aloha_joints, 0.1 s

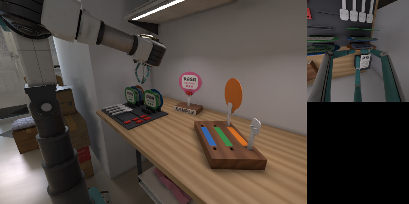R joints 71 10 -69 86 73 -86 8, 614 153 1027, 4 34 -94, 47 82 32, 20, tips 0 -16 200, 14 9 199, -14 8 200. Torso joints 452. Base. Camera -16 -716 1209, 61 73 -31, 75 -66 -4
[1.235, 0.168, -1.200, 1.501, 1.277, -1.499, 0.148, 0.11, 0.000, -0.016, 0.200, 0.014, 0.009, 0.199, -0.014, 0.008, 0.200, 0.452, 0.000, 0.000, 0.000]

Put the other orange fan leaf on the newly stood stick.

[1.208, 0.113, -1.176, 1.415, 1.277, -1.425, 0.136, 0.11, 0.000, -0.016, 0.200, 0.014, 0.008, 0.199, -0.015, 0.008, 0.199, 0.452, 0.000, 0.000, 0.000]
